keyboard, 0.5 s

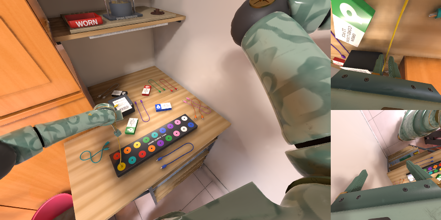R 432 209 164, 0 100 0, -94 0 -34, 110. L -285 544 434, -21 82 53, -93 0 -37, 16. Base. Head -20 47. Camera 589, 0 73 68, 100 0 0

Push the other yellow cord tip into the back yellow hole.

L> f8
